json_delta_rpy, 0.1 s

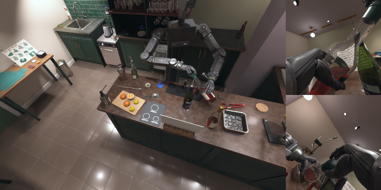R 599 28 317, 57 55 -61, 42 44 79, 31, tips 11 14 105, 21 58 106, 5 58 106, -8 36 47, -18 35 43. L 701 119 207, 55 -60 -59, -73 0 -68, 70, tips 13 5 104, 18 -83 106, 3 -74 107, -12 -75 104, -23 -79 90. Base. Camera 1430 -316 1141, -61 -8 -79, 0 99 -10

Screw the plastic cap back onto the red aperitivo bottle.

{"right": {"grip": 0.63, "thumb": {"thumb_x": 0.2, "thumb_y": -1.8, "thumb_z": 0.4}, "index": {"index_x": -0.5, "index_y": 3.3, "index_z": 0.4}, "middle": {"middle_x": 0.0, "middle_y": 3.2, "middle_z": 0.4}, "ring": {"ring_x": 0.0, "ring_y": -1.5, "ring_z": 1.6}, "little": {"little_x": 0.0, "little_y": -1.0, "little_z": 1.6}}, "left": {"grip": 0.69, "thumb": {"thumb_x": 1.5, "thumb_y": 0.0, "thumb_z": -0.1}}}
